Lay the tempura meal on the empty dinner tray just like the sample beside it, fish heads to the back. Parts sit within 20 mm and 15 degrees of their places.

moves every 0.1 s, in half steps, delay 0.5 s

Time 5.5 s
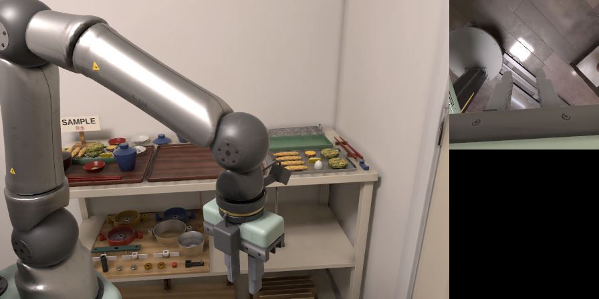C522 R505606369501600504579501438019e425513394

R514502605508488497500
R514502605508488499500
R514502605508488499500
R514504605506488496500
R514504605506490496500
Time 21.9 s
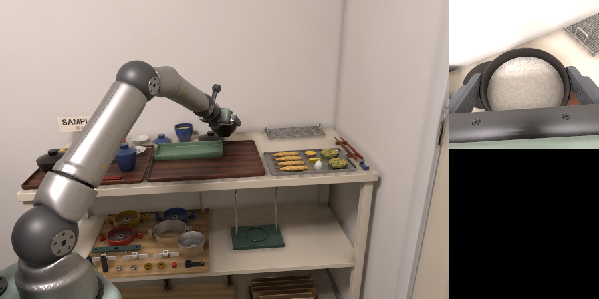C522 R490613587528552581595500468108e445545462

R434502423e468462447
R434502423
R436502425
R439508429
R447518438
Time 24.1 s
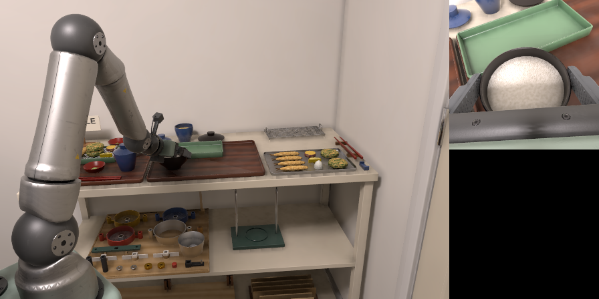C522 R449623538527553580595500468110e427520435

R580502560505512508500
R580502560505514510500
R580502560503514510500
R577502562503512508500
R578502560505512508500
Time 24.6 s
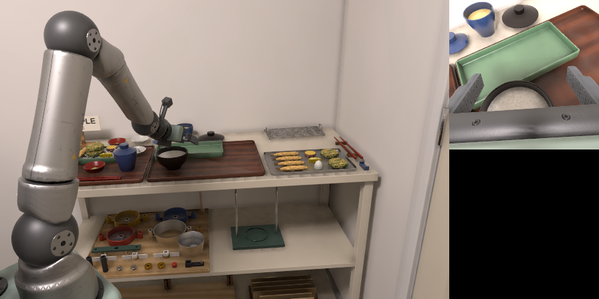C522 R458612545529553580593504463110e427519433

R580504560505512510500
R578502560505512510500
R576502560505512508500
R578502560505514508500
R580502560505514508500
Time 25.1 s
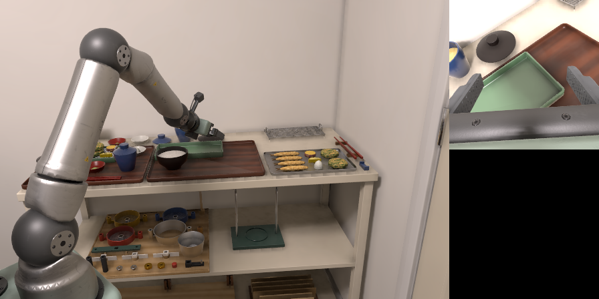C522 R482612564535553578586515451110e439531449

R576502560505512508500
R572502556505512508500
R555500544504510506500
R536500531504506504500
R519498513
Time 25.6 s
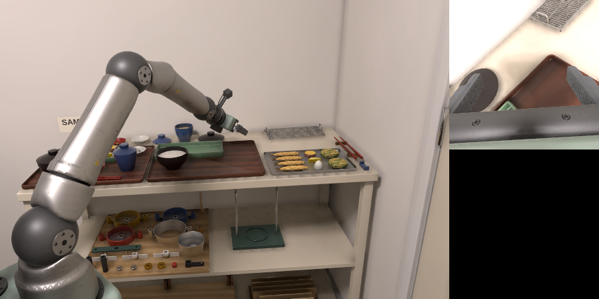C522 R504613581539553575578525442110e443547465

R508500503
R500498500500500500500
hold
hold
R505502508508500505500
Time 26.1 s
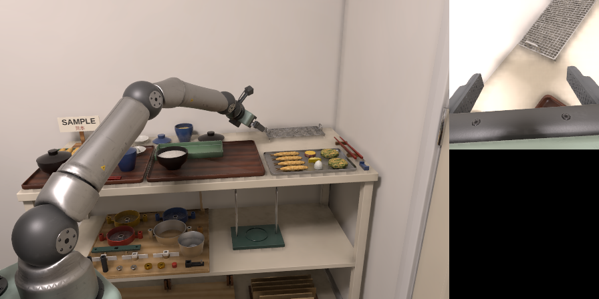C522 R518614592542553574571532437110e445562476

R513502519515502507500
R522504528525502512500
R523504538533502517500
R531504538535502517500
R529504540535502517500
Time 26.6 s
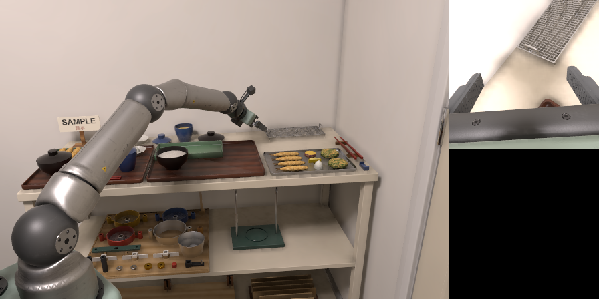C522 R520614593541552575570535438110e447564476

R529514534529502514500
R524528526519500510500
R513526515512500505500
R504518504
R498508502
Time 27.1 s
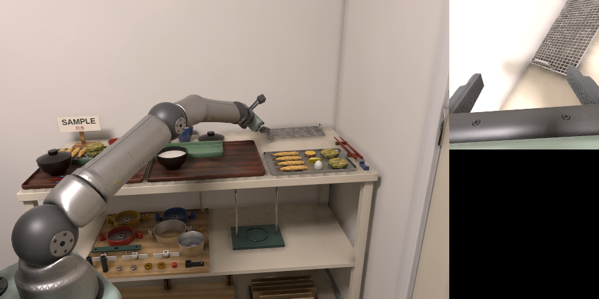C522 R526615603537534587562561450110e461579475

R498508500498500500500
R496510494492500503500
R495510486483498507500
R494512473473498512500
R495514462467500516500
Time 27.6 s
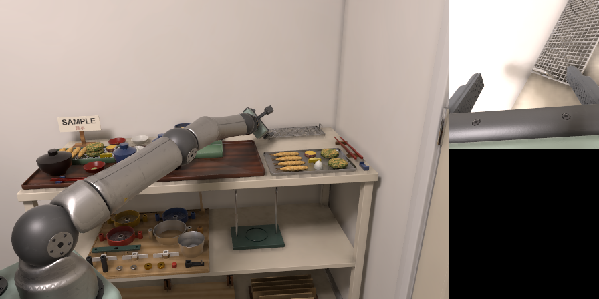C522 R530620606536527589559568456110e464593476

R494514453467502514500
R494512451471502512500
R494510447481502509500
R492508445492502505500
R488506443
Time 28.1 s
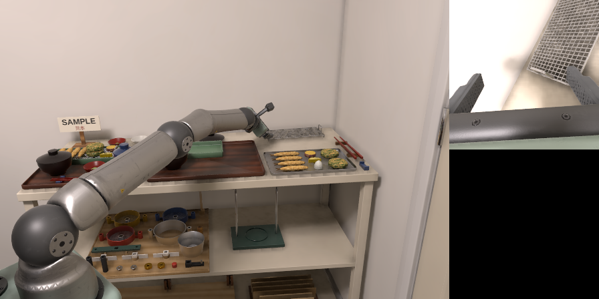C522 R529621602533541585556564447110e461588477

R488506445498500502500e497430464
R490506449e499444466
R491506457498500502500e504458468
R494506475e506478480
R497506492
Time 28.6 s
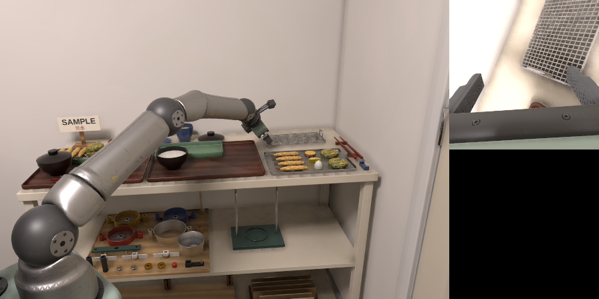C522 R527622589531557576551558436110e458571473

hold
hold
R500484498498496500500
R500464494496490496500
R503460488497478484500
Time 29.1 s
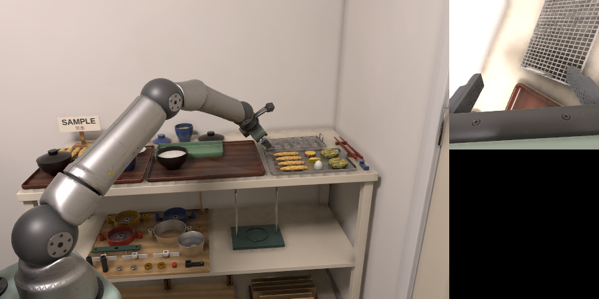C522 R525622579530558576551557436110e459557464

R505474484496464476460
R510488481494458471460
R508494481494456471460
R508498479494456471460
R508500479494456471460
R506500480494456471484
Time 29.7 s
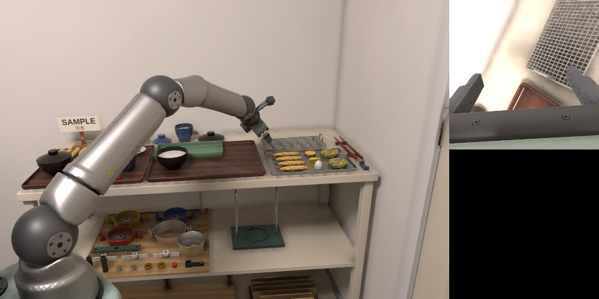C522 R525616577527558577560553440110e460555461

R508502479494456471500
R508502477496456472500
R508502479496458474500
R505500484496466478500
R503502490497478484500
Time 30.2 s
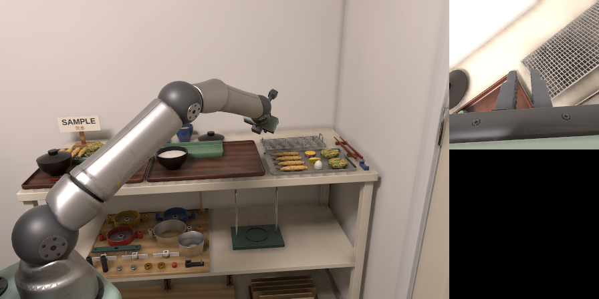C522 R527614571508558581593526473014e474559451

R500502494499490492500
hold
hold
hold
R499512512
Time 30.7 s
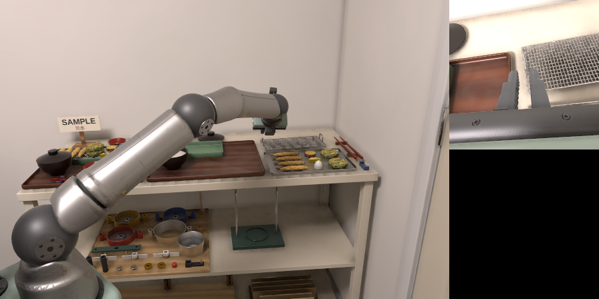C522 R529615566493561579600503506014e479564449

R498524524
R497536536
R499540540
R497540540
R495534534
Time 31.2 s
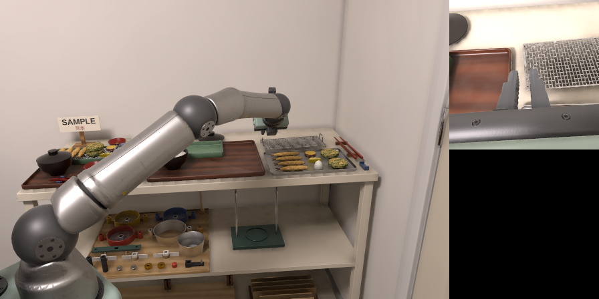C522 R529616566492561578599499511014e479566450

R496524524500500500500
R499516514500500500495
R501506508500500500500
R500504504
hold
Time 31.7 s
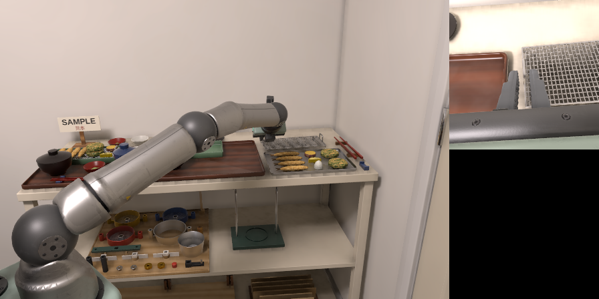C522 R529625575492562578599500511014e478577458

R500500500
hold
R500500500500500500493
hold
hold
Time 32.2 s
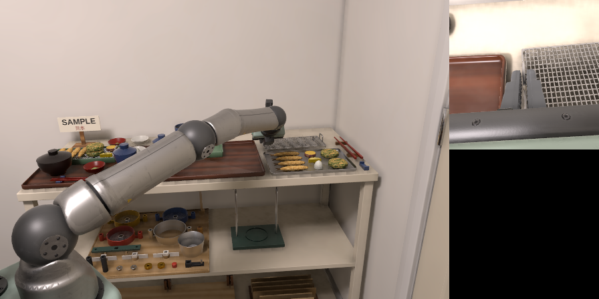C522 R528628578491562578599500511007e477583462

hold
R500496500
R500490500
R500480500
R500472502
R500474500
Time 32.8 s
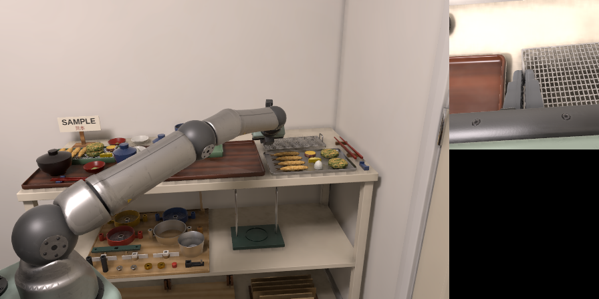C522 R528628578491562578599500511003e477583462

R500486500
hold
hold
hold
R496480498
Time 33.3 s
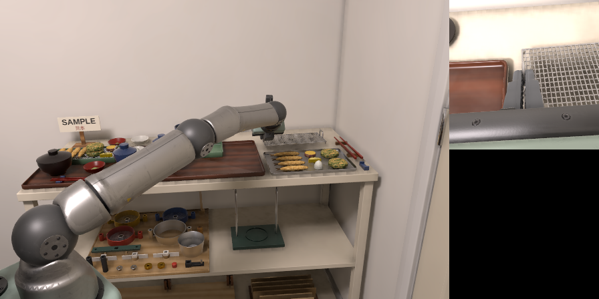C522 R528623579491562578599500511003e476582462

R488458495
R465444491498500500500
R439446487496500500500
R417460486496500498500
R405482485494500500500
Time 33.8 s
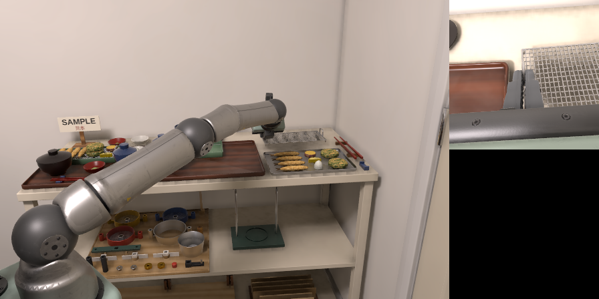C522 R528621578491562578599500511003e476581462

R401498484494502500500
R401500484494502500500
R401502486494500500500
R401502486494500500500
R399502486494500500500
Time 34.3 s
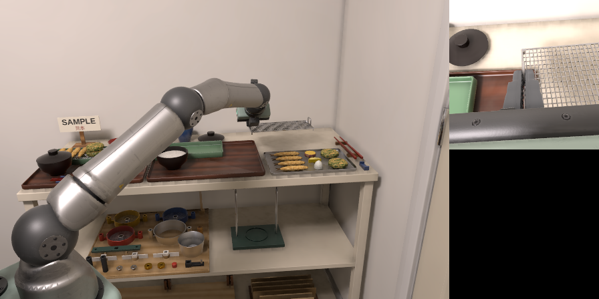C522 R513610575492564577599500511003e471561455

R401500486494500500500
R401502486494500500500
R401500486494502500500
R401500486492502499500
R401500486492500499500
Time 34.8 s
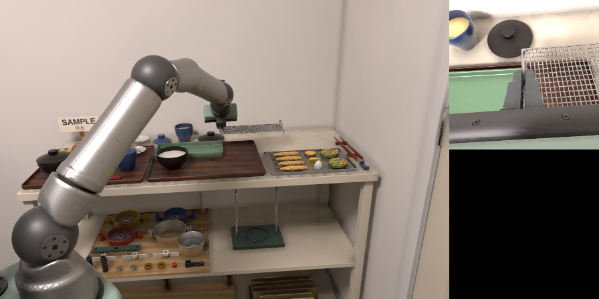C522 R482610571493568573600500509003e456540448

R403502487494500500500
R403502487494500498500
R407508487494502500500
R417516490496502500500
R444532492
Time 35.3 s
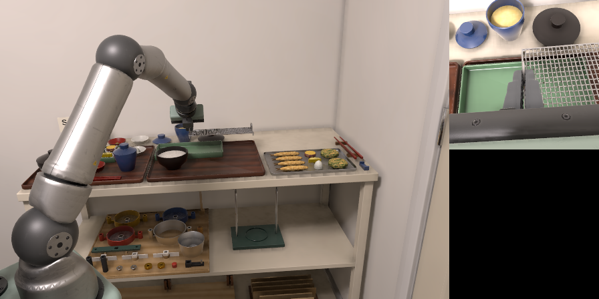C522 R455610567494572569600500508003e439530447

R472544496498500500500
R490544499
R496534500
R500520502
R502512506
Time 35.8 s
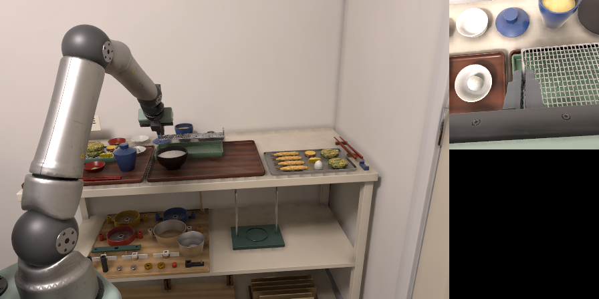C522 R432614564496575566600500507003e425526447

R499504508
R499502508
R500506504508500501500
R500508500516500501500
R502510496518498501500
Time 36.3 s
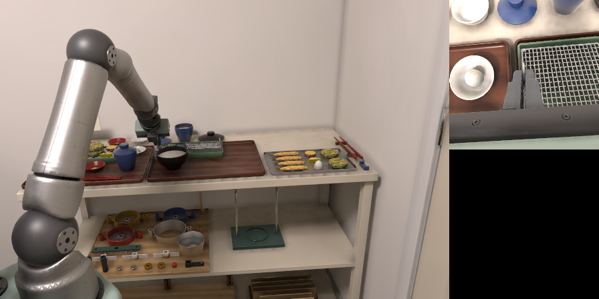C522 R430622564495575565600500507003e427528450

R500510494518498501500
R500510494516500501500
R500508496512500501510
R500504498508500501507
hold
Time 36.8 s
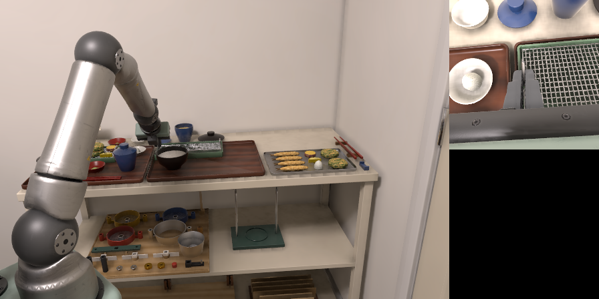C522 R430624565495569572600500507003e434530450

hold
hold
hold
R500478500
R506456498498502500500
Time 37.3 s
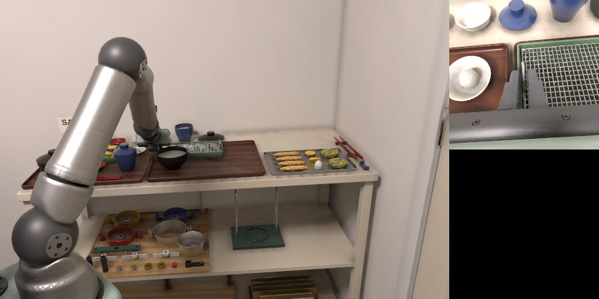C522 R431626564495561579600500507010e444533448

R530450496498514502500
R562456497496526504500
R587474495496534504500
R601492492496542504518
R607502492494544506500
R605500492494544506500
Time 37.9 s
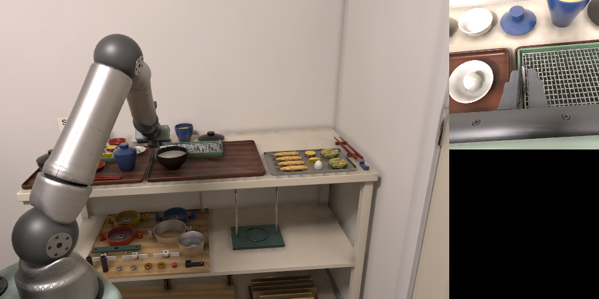C522 R431621564495562579600500506010e441530446

R607502490494544504500
R605502488494544504500
R609502488494546504500e431542565
R609502488494546504500e440556572
R605500488494546504500
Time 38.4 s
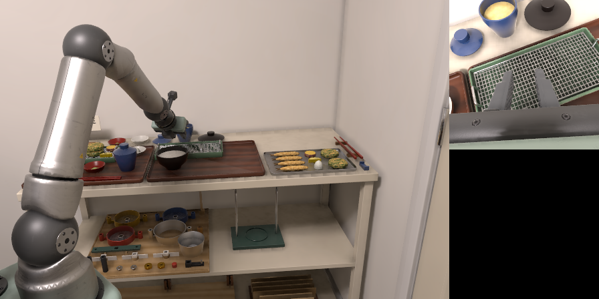C522 R454615562518565573596504473028e426526447

R607500486494546504500
R605502486494544504500
R608504484494544504500
R606502484494546504500
R603502486494546504500
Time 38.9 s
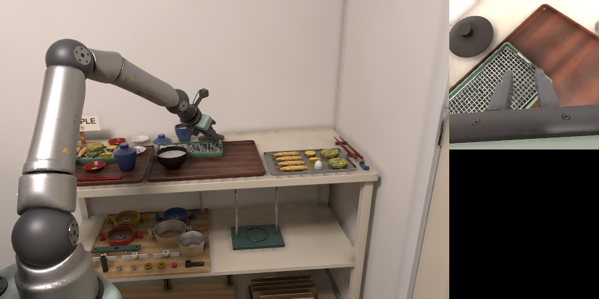C522 R484615559542571556576506436028e409535462

R601502486496544504500
R597502485496540504500
R575500490496532504500
R551502494498522502500
R526498498500512500500
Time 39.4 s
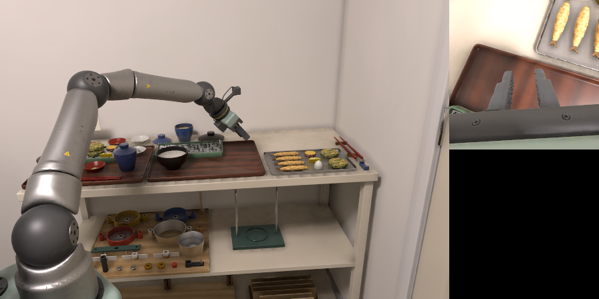C522 R516616555559576527538503407028e415561483

hold
hold
hold
R508516501
R516530501
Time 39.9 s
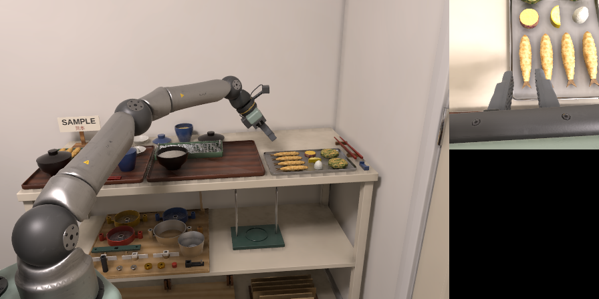C522 R537616552561579505508500400028e437576485

R524542502
R530546502
R530548502
R526542502
R518530503
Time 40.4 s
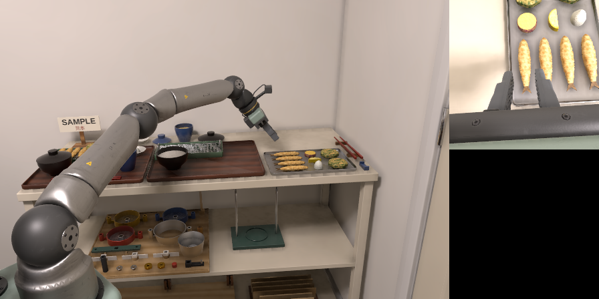C522 R538618552561579505507500400028e439578485

R512518503500500500497
R506508500500500500496
R502504500
hold
hold
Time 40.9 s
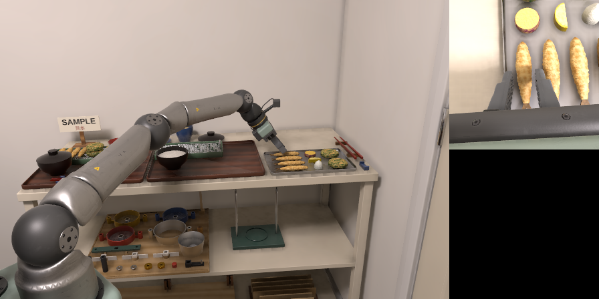C522 R545629553562579504507500400028e446586485

R500500500500500500497
hold
R500500500500500500497
hold
R500498500
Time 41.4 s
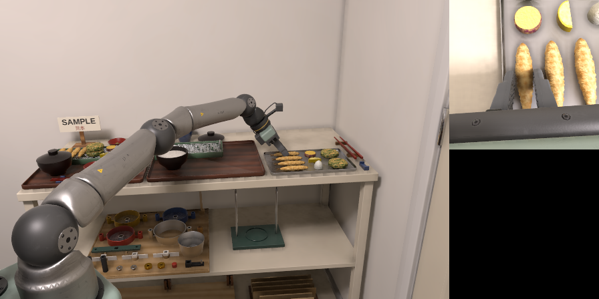C522 R547632553562579504507500400024e449588484

R500492500
R500486500
R500476500
R500470500
R502480498
hold
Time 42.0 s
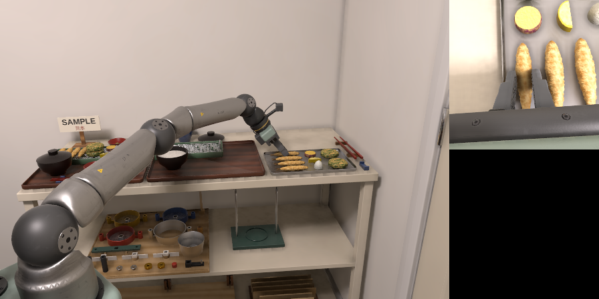C522 R546631553561579504507500400020e449588484

hold
hold
R496476498
R488452495500498500500
R468446500500486500500e439446511
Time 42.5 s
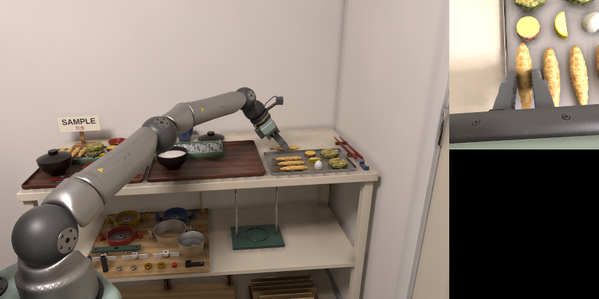C522 R547626553561579505507500400020e450586483

R445458508500472500500e407430515
R433474513500466500500
R433492513500464500500
R433500515500462500500
R429500517498462500500
